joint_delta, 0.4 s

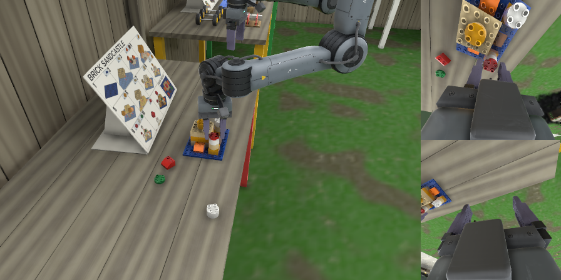R joints 10 -7 -40 97 3 -109 37, 390 38 230, 0 0 -100, 0 -100 0, 94. L joints -6 2 35 91 -60 -84 -39, 329 405 79, 0 0 -100, -90 -43 0, 37. Torso joints 576. Base. Camera 54 1123 660, 29 -73 -62, -93 -37 0

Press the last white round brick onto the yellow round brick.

R500500499500500500501500 L525465584525486453502511 B500500500
